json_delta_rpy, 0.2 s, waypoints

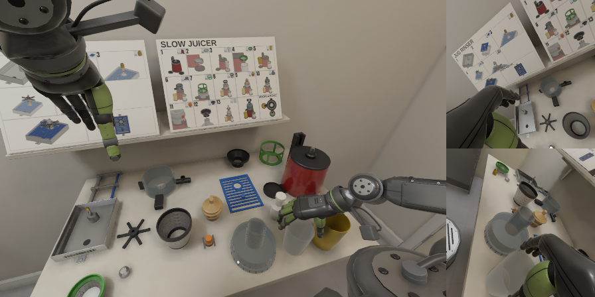R 229 -404 103, 0 0 -100, 74 67 0, 96, tips 15 -9 124, 21 103 125, 4 103 125, -13 104 121, -28 102 104. L 426 -24 455, 0 0 -100, -100 0 0, 96, tips 15 12 123, 21 -106 124, 4 -106 125, -13 -107 122, -28 -104 102. Base. Head -32 36. Camera 95 -49 620, 69 -43 -58, -53 -85 0

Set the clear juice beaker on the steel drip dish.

{"right": {"position": {"x": -0.3, "y": 0.0, "z": 0.4}, "rotation": {"roll": 0.1, "pitch": 0.0, "yaw": -0.2}, "grip": 0.62, "thumb": {"thumb_x": 0.1, "thumb_y": 13.4, "thumb_z": 0.6}, "index": {"index_x": -0.1, "index_y": -15.2, "index_z": 0.5}, "middle": {"middle_x": 0.0, "middle_y": -14.4, "middle_z": 0.1}, "ring": {"ring_x": 0.0, "ring_y": -14.6, "ring_z": 0.2}, "little": {"little_x": 0.0, "little_y": -6.0, "little_z": 3.0}}, "left": {"position": {"x": 0.3, "y": 0.7, "z": -0.1}, "rotation": {"roll": -0.1, "pitch": 0.0, "yaw": 0.0}}, "base": {"forward": -0.1, "left": 0.1, "turn_left": 0.0}, "head": {"pan": 0.0, "tilt": 0.2}}
